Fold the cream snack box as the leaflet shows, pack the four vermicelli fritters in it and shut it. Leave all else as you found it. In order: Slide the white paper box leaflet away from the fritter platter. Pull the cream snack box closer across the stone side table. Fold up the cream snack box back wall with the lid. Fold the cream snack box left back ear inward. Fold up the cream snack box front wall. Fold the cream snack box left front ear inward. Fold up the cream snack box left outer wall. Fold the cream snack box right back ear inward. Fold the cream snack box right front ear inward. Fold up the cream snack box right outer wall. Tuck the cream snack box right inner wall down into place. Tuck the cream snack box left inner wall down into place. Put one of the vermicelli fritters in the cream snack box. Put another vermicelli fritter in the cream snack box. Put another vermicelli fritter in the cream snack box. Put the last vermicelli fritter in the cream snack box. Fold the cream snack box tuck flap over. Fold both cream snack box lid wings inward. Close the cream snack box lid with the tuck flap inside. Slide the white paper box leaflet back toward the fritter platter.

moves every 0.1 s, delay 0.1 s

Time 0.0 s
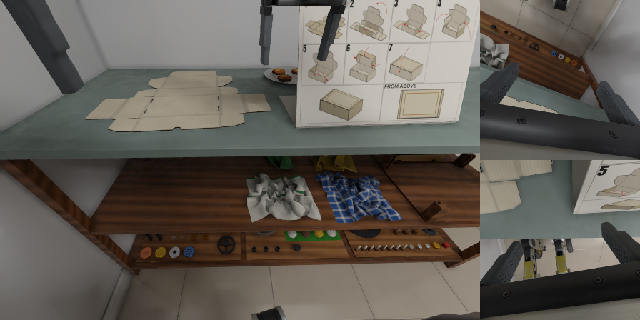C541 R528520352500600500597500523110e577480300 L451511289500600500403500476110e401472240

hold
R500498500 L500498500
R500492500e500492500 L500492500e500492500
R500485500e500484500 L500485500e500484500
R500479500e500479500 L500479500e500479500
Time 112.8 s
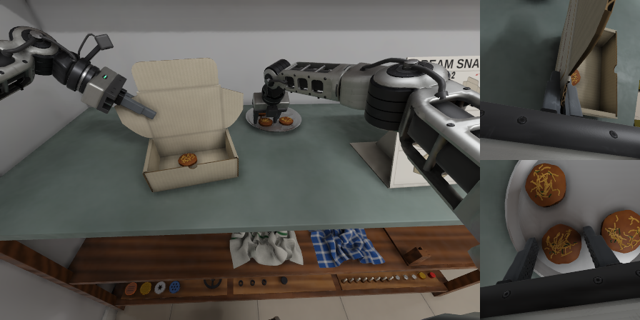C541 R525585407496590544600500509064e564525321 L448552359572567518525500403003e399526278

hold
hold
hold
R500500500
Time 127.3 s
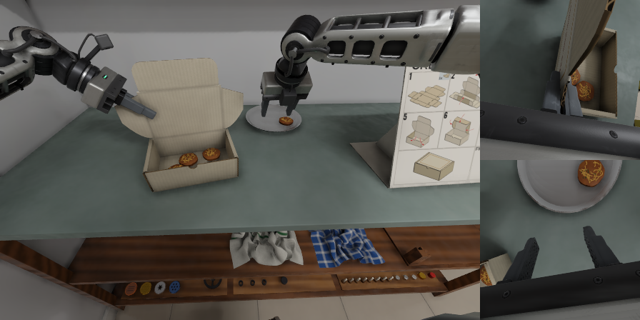C541 R530562380497590543600500507064e588507311 L448552359572567518525500403003e399526278

R525521547499506499500
R520522544500505500500
R515521540500504500500
R508514526
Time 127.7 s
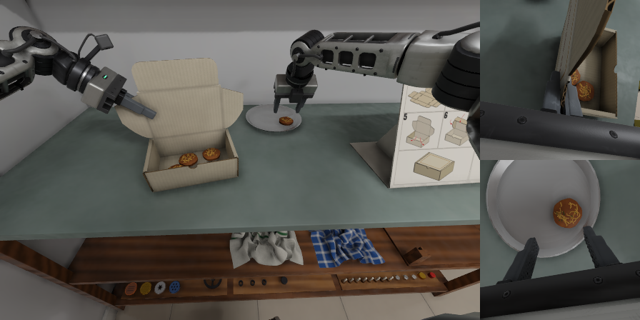C541 R542571400500591541600500499064e580515317 L448552359572567518525500403003e399526278

hold
R498500501
hold
R499502501500501500500
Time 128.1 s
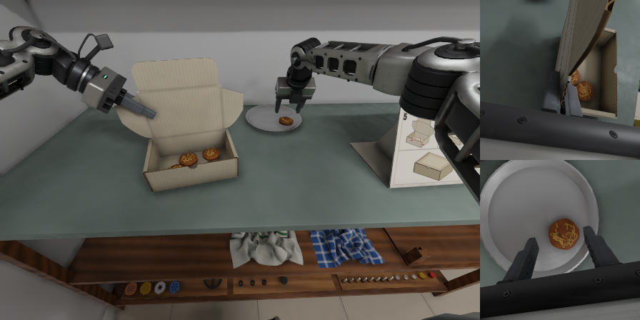C541 R544574407501591541600500497064e574519319 L448552359572567518525500403003e399526278

R501510504
R502519507
R501521506
R500518503
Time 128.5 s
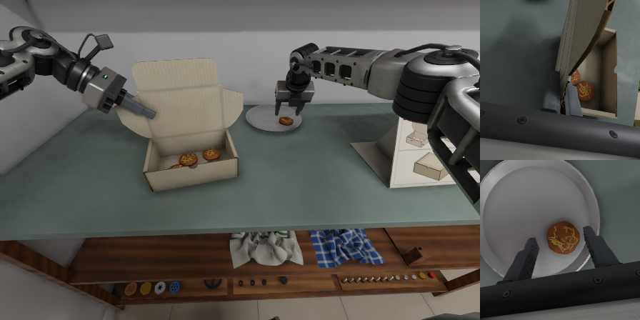C541 R545578408502591540600500496064e572521320 L448552359572567518525500403003e399526278

R500513501
R500510501
hold
R500502500
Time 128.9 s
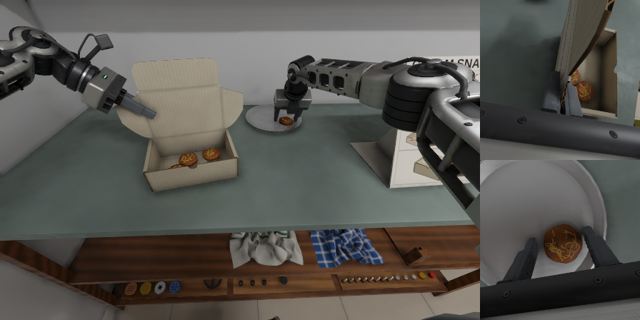C541 R545585409502591541600500496064e570525320 L448552359572567518525500403003e399526278

hold
R500501500500500500482
hold
hold
